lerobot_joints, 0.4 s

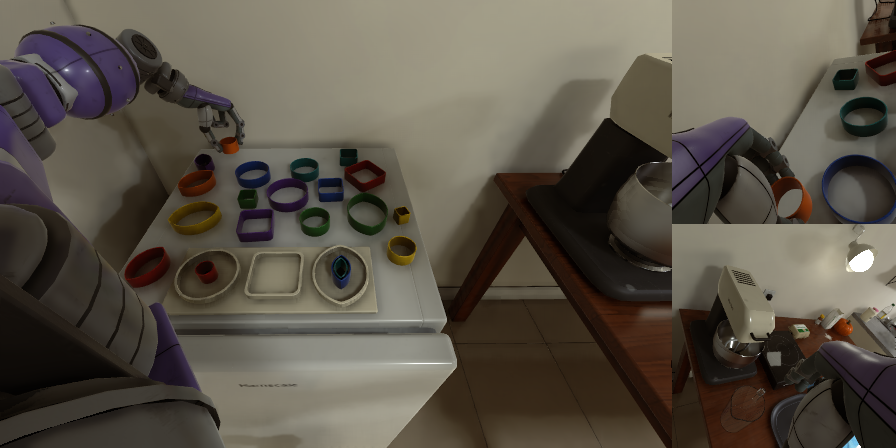R joints 149 45 -59 96 -94 115 -131, 469 -201 426, 0 0 -100, 100 0 0, 96, tips 15 -12 123, 21 106 124, 4 106 125, -13 107 122. L joints 120 99 -95 55 124 -62 -42, 355 692 72, 3 -16 -99, -99 -13 0, 34, tips 15 -21 124, 24 -71 125, 7 -71 125, -10 -40 60. Torso joints 370. Base. Head 50 45. Camera 157 62 402, 46 54 -70, 76 -65 0
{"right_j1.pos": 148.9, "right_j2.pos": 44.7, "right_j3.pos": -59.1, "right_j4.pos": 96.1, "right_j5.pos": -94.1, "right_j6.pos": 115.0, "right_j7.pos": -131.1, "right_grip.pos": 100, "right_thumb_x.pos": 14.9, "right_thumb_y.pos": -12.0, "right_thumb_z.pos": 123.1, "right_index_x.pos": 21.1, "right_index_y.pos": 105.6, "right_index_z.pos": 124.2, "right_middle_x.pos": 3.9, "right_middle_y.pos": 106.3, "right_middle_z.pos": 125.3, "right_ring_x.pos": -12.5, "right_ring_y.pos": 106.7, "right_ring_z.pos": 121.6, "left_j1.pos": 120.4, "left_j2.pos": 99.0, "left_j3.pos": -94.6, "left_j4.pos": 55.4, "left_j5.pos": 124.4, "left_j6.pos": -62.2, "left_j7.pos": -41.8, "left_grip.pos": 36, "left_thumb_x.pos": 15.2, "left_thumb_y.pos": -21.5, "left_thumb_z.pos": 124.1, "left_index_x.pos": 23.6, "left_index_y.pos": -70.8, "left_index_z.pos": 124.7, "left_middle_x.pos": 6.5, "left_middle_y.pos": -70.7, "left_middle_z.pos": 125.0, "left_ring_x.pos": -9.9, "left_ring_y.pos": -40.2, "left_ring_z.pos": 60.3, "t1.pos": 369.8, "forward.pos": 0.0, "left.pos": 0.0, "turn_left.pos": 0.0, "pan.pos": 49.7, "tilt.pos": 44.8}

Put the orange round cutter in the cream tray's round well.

{"right_j1.pos": 148.8, "right_j2.pos": 44.7, "right_j3.pos": -59.2, "right_j4.pos": 96.2, "right_j5.pos": -94.1, "right_j6.pos": 114.9, "right_j7.pos": -131.1, "right_grip.pos": 100, "right_thumb_x.pos": 14.9, "right_thumb_y.pos": -12.0, "right_thumb_z.pos": 123.1, "right_index_x.pos": 21.1, "right_index_y.pos": 105.6, "right_index_z.pos": 124.3, "right_middle_x.pos": 3.9, "right_middle_y.pos": 106.3, "right_middle_z.pos": 125.3, "right_ring_x.pos": -12.6, "right_ring_y.pos": 106.7, "right_ring_z.pos": 121.6, "left_j1.pos": 120.7, "left_j2.pos": 112.1, "left_j3.pos": -93.6, "left_j4.pos": 78.2, "left_j5.pos": 126.5, "left_j6.pos": -70.4, "left_j7.pos": -53.8, "left_grip.pos": 20, "left_thumb_x.pos": 15.2, "left_thumb_y.pos": -29.4, "left_thumb_z.pos": 123.1, "left_index_x.pos": 23.5, "left_index_y.pos": -66.8, "left_index_z.pos": 124.7, "left_middle_x.pos": 6.5, "left_middle_y.pos": -67.2, "left_middle_z.pos": 124.0, "left_ring_x.pos": -9.9, "left_ring_y.pos": -42.0, "left_ring_z.pos": 56.8, "t1.pos": 369.9, "forward.pos": 0.1, "left.pos": -0.1, "turn_left.pos": 0.0, "pan.pos": 49.6, "tilt.pos": 44.7}
